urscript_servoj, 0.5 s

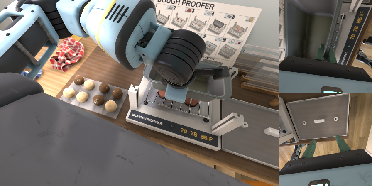R joints 108 77 -68 114 93 -100 26, 433 -412 214, 10 2 -100, 18 -98 0, 66. L joints 119 21 -93 121 69 -81 15, 436 0 157, 38 -17 -91, -92 -9 -37, 12. Torso joints 427. Base. Head 24 57. Camera 168 28 502, 50 22 -84, 40 -91 0
servoj([1.8795, 1.3502, -1.1792, 1.9926, 1.6174, -1.7437, 0.4570]) # right
rq_move(103) # right
servoj([2.0695, 0.3667, -1.6182, 2.1076, 1.1966, -1.4162, 0.2683]) # left
rq_move(228) # left
set_torso([0.427])
set_base([0.000, 0.000, 0.0000])
set_head([0.4162, 0.9905])

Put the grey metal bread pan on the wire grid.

servoj([1.8772, 1.3513, -1.1805, 1.9930, 1.6170, -1.7410, 0.4562]) # right
servoj([1.9985, 0.3395, -1.6850, 2.0918, 1.0852, -1.3786, 0.3020]) # left
rq_move(255) # left
set_base([0.000, 0.000, 0.0002])
set_head([0.4150, 0.9902])
